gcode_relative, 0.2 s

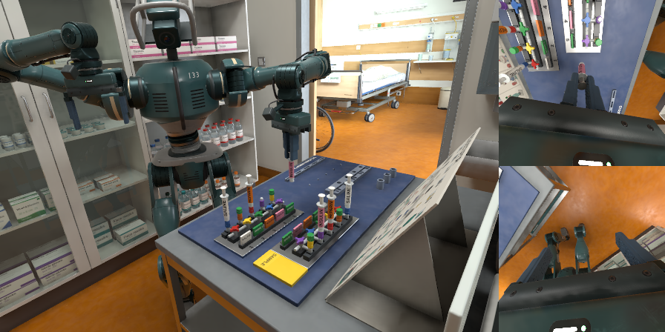R 361 -208 312, 0 0 -100, 0 -100 0, 110. L 477 278 183, -1 1 -100, -95 -32 0, 14. Base. Camera 1204 1 465, -91 20 -37, 24 97 -7

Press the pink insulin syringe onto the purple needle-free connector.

T2 G91 G1 X6.3 Y-45.3 Z-3.6 A0.0 B0.0 C0.0 S9.9
